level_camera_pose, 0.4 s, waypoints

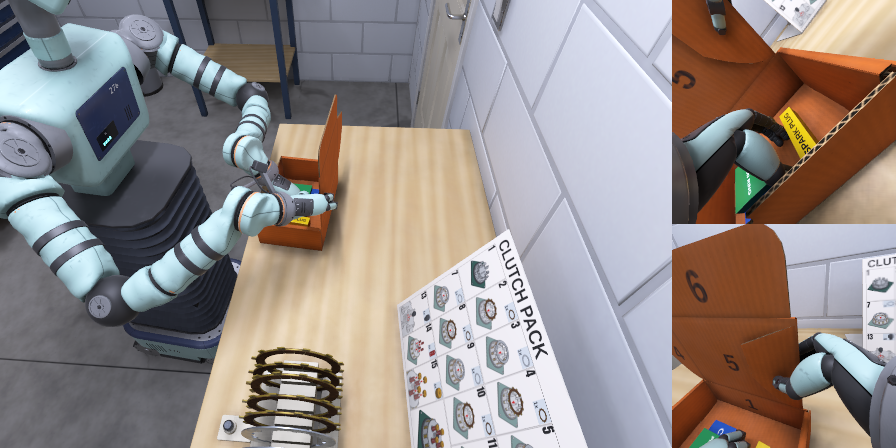R -42 596 569, 14 61 78, 98 0 -18, 4, tips 10 35 102, 18 50 104, 3 51 104. L -125 730 643, 0 100 0, -98 0 18, 40, tips 13 -14 104, 18 -67 105, 4 -67 105. Base. Camera 745, -1 77 64, 100 1 0
R489649392514561578598500482004t500500500i500500500m500500500 L469682411500600500402500518040t500500500i500500500m500500500 B500500500

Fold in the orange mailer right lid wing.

R488649385514561578598500482008t500497501i500503500m500503500 L472669410499600492402500518052t500506501i500497501m500496501
